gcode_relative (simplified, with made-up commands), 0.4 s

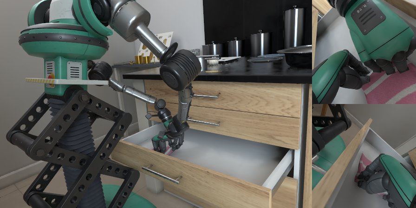R 297 -122 466, 0 15 -99, 0 99 15, 0, tips 15 36 125, 22 51 126, 4 50 125, -13 49 122, -28 51 109. L 395 -127 468, -2 12 -99, -1 99 12, 0, tips 15 -38 125, 21 -52 126, 4 -51 125, -13 -49 122, -28 -51 110. Base. Camera -386 -826 955, 68 69 -24, 69 -72 -11

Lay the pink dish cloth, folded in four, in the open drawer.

T1 G91 G1 X-0.6 Y-0.3 Z0.5 A0.0 B0.0 C0.0 S25.5
T1 M100 (thumb) -0.7 -14.9 1.8
T1 M100 (index) -0.9 14.9 0.8
T1 M100 (middle) -0.2 11.2 0.4
T1 M100 (ring) 0.7 10.9 -0.6
T1 M100 (little) 1.1 11.1 -0.9
T2 G91 G1 X0.0 Y0.0 Z0.0 A0.0 B0.0 C0.0 S25.7
T2 M100 (thumb) -0.9 16.7 1.3
T2 M100 (index) 0.1 -14.2 -0.5
T2 M100 (middle) 0.0 -10.4 0.1
T2 M100 (ring) 0.0 -12.1 -0.5
T2 M100 (little) 0.9 -11.2 -0.9
